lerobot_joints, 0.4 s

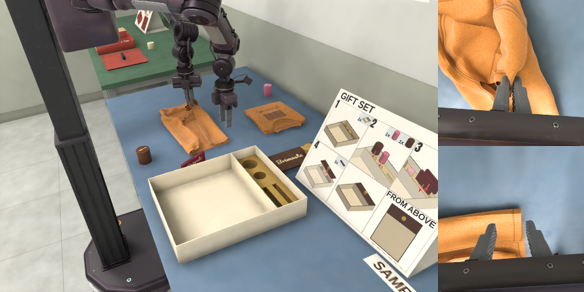R joints 82 38 -122 93 -55 -5 -36, 422 -206 82, -7 0 -100, 1 -100 0, 42. L joints 71 15 -110 94 -66 -20 51, 360 20 82, 0 0 -100, 89 -45 0, 4. Torso joints 902. Base. Camera 23 -1278 706, 27 80 -54, 92 -38 -9
{"right_j1.pos": 82.2, "right_j2.pos": 38.0, "right_j3.pos": -122.4, "right_j4.pos": 93.3, "right_j5.pos": -55.4, "right_j6.pos": -5.3, "right_j7.pos": -35.9, "right_grip.pos": 38, "left_j1.pos": 70.8, "left_j2.pos": 15.0, "left_j3.pos": -110.2, "left_j4.pos": 93.7, "left_j5.pos": -66.0, "left_j6.pos": -20.4, "left_j7.pos": 50.7, "left_grip.pos": 4, "t1.pos": 902.4, "forward.pos": 0.0, "left.pos": 0.0, "turn_left.pos": 0.0}

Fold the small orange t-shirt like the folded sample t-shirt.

{"right_j1.pos": 82.1, "right_j2.pos": 38.0, "right_j3.pos": -122.4, "right_j4.pos": 93.3, "right_j5.pos": -55.4, "right_j6.pos": -5.3, "right_j7.pos": -35.9, "right_grip.pos": 38, "left_j1.pos": 71.1, "left_j2.pos": 15.3, "left_j3.pos": -110.7, "left_j4.pos": 94.6, "left_j5.pos": -65.6, "left_j6.pos": -20.5, "left_j7.pos": 48.4, "left_grip.pos": 3, "t1.pos": 902.4, "forward.pos": -0.1, "left.pos": -0.2, "turn_left.pos": 0.0}
